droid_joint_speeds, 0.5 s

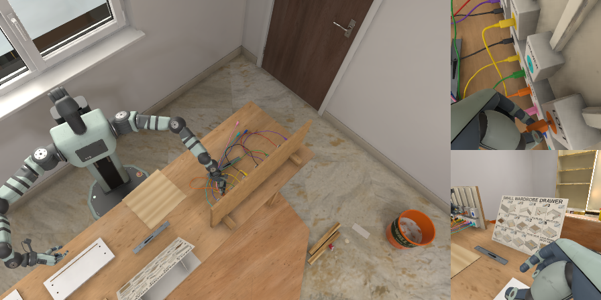R joints 88 69 98 70 64 -52 -80, 496 -325 236, -31 72 -62, 91 41 1, 15, tips 12 20 105, 12 59 105, 5 37 62, -8 34 55. L joints 111 52 43 60 45 -15 56, 616 505 140, 70 -37 -61, 25 -68 69, 2, tips 13 -29 104, 13 -49 106, 6 -38 53, -8 -36 47. Torso joints 746. Base. Camera 1157 87 1892, -38 29 -88, 53 84 5

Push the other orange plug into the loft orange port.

[0.00, -0.01, -0.01, -0.01, 0.00, 0.00, 0.00, 0.81, 0.000, 0.000, 0.000, 0.000, 0.000, 0.000, 0.000, 0.000, 0.000, 0.000, 0.000, 0.000, -0.04, -0.05, 0.00, -0.10, -0.02, -0.06, 0.00, 1.00, 0.005, -0.021, -0.010, 0.005, 0.019, -0.012, 0.000, 0.000, 0.000, 0.000, 0.000, 0.000, 0.000, -0.001, 0.000, 0.002]
